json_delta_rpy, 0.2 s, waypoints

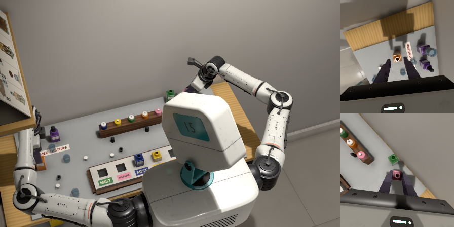R 641 -228 100, 31 26 -91, 65 -76 0, 32. L 515 440 111, 0 0 -100, 99 -15 0, 47. Base. Camera -544 404 1728, 54 -26 -80, -35 -94 7

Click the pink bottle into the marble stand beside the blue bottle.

{"right": {"position": {"x": -26.1, "y": 41.7, "z": 17.9}, "rotation": {"roll": 0.2, "pitch": -0.1, "yaw": 5.8}, "grip": 0.18}, "left": {"position": {"x": -0.1, "y": 0.0, "z": -0.5}}, "base": {"forward": 0.1, "left": -0.1, "turn_left": 0.0}}
